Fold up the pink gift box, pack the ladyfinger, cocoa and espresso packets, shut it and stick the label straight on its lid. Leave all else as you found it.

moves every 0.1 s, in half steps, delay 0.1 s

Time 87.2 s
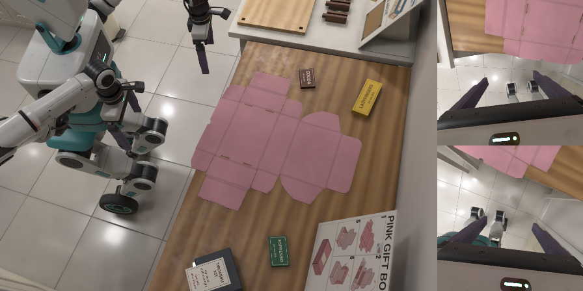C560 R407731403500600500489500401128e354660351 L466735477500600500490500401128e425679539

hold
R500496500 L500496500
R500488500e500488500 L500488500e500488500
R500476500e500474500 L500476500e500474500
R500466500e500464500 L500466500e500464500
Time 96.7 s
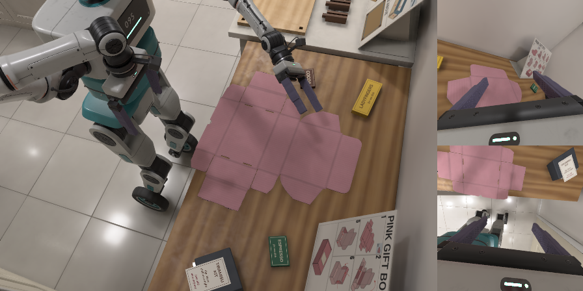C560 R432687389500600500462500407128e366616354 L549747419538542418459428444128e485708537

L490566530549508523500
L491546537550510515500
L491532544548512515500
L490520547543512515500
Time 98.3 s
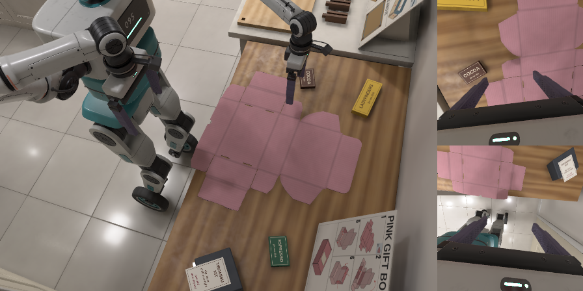C560 R432687389500600500462500407128e366616354 L541754453497599490462490408128e495682517

hold
hold
hold
hold
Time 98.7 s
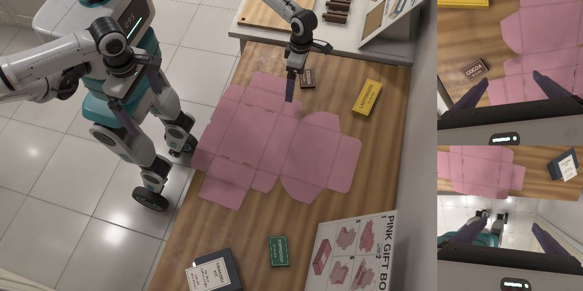C560 R432687389500600500462500407128e366616354 L541753454497600492462491408128e496682517

R504500501503504499500 L500500500
R507500505508510496500
R511498506513516494500
R516496508518522491500
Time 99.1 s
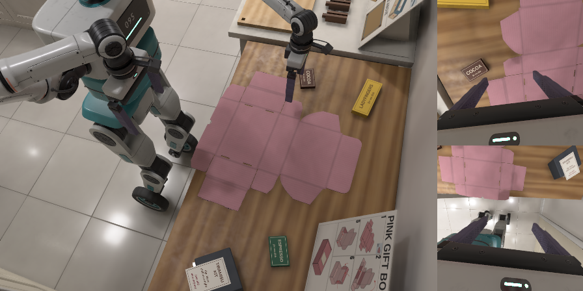C560 R433687390503600505456506411128e364618352 L541753454497600492462491408128e496682517

R521494507524528491500e479520486
R527490507529534489500e476522485
R533486509534540488500e473530480
R540482507540546488500e472538476
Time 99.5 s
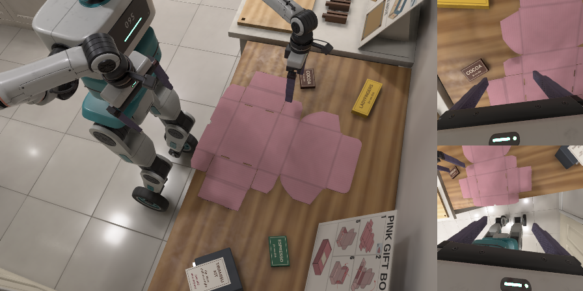C560 R439685391515596525436528429128e359623348 L541753454497600491462491408128e496682517

R546476503548552489500e471546475
R551468499554556491500e469552474
R556462492560558493500e469560472
R562458481566560493500e471566473
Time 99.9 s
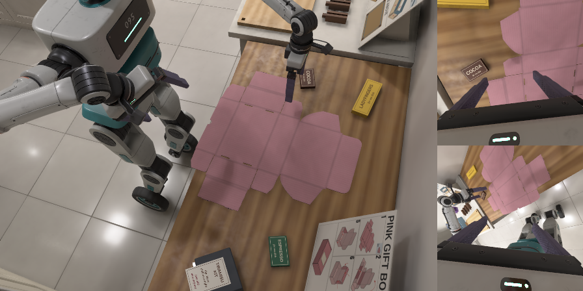C560 R451678391537578550418553479128e353635343 L541753454497600492462491408128e496682517

R566454468573562498500e473572474
R568452456582562501500e479578476
R569454441589560506500e481588476
R570460427596558510500e491596478
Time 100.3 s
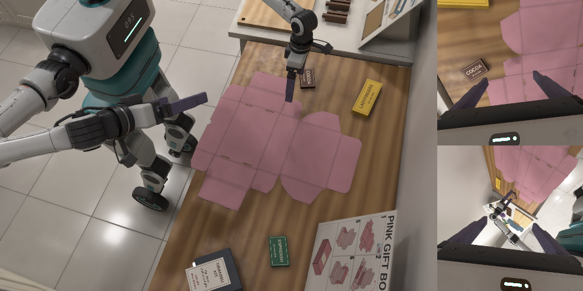C560 R466668381565541564424542550128e348652337 L541753454497600491462491408128e496682517

R569474416604556513500e500600483
R570490408609552517500e507604486
R574512403614544520500e516606491
R575538405619540522500e528606497
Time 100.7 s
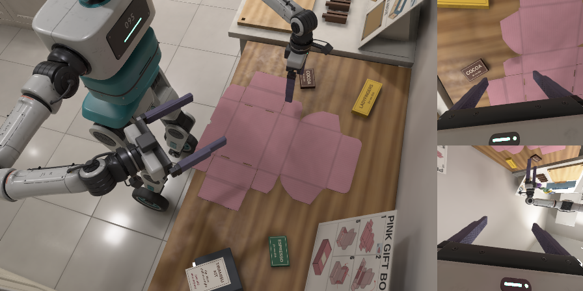C560 R481666361586501551452471583128e349675334 L541753454497600492462491408128e496682517

R579564417622534526500
R584594434623528530500
R590616461622522532500
R591638495623518536500
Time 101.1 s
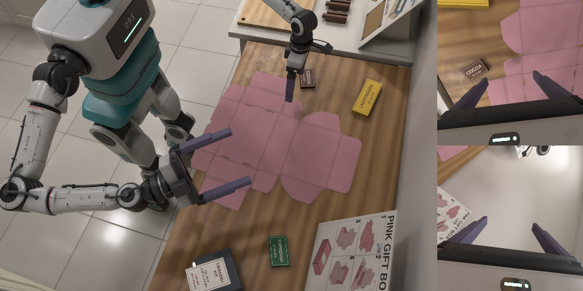C560 R500685347596487523480406526128e360698336 L541753453497600492462491408128e496682517

R590654533619514541500
R589664573613510546500
R581666613608508548500e589566543
R569664649601506552500e593556549
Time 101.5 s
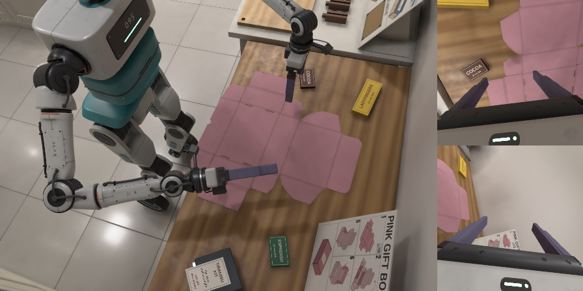C560 R520721362599506511512419442128e379715344 L541753453497600492462491408128e496682517

R556658644592510559500e596536546
R539638571571522563500e584504525
R521602477547530559500e561474500
R502576427534532554500
